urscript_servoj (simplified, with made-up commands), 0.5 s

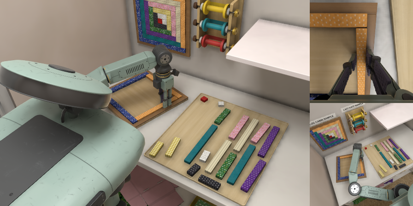R joints -63 103 80 97 76 98 -18, 723 114 35, 1 0 -100, -31 -95 0, 24. Torso joints 495. Base. Camera -198 -526 939, 62 47 -63, 56 -82 -6
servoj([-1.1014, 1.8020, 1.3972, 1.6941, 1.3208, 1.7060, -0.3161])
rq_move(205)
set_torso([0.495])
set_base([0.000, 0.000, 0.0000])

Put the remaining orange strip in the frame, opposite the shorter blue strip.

servoj([-1.1020, 1.8028, 1.3973, 1.6951, 1.3205, 1.7049, -0.3184])
rq_move(181)
set_base([0.000, 0.000, -0.0002])
